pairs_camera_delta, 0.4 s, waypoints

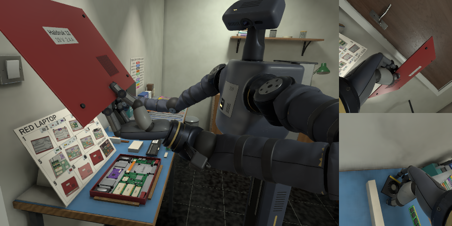R -351 87 1415, -5 95 30, -62 -26 74, 48, tips 15 3 124, 15 90 125, 6 44 74, -10 40 66, -21 39 59. L -109 -43 397, -47 -87 -17, 88 -46 -8, 0, tips 15 -41 124, 22 -53 125, 3 -51 126, -12 -49 118, -28 -53 108. Base. Camera 522, 4 -96 -29

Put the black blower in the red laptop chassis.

R: position x=+0 y=+1 z=+1 rotation rx=-0.2 ry=-0.1 rz=-0.4 grip=-11 thumb thumb_x=+0 thumb_y=+7 thumb_z=+0 index index_x=+0 index_y=-9 index_z=+0 middle middle_x=+0 middle_y=+0 middle_z=+0 ring ring_x=+0 ring_y=-1 ring_z=+0 little little_x=+0 little_y=+0 little_z=-1 | L: position x=+0 y=+0 z=+1 rotation rx=+0.3 ry=-0.6 rz=-0.6 thumb thumb_x=+2 thumb_y=-38 thumb_z=-22 index index_x=-3 index_y=+21 index_z=-11 middle middle_x=+1 middle_y=+10 middle_z=-5 ring ring_x=+0 ring_y=+2 ring_z=+0 | base forward=+0 left=+0 turn_left=+0.0
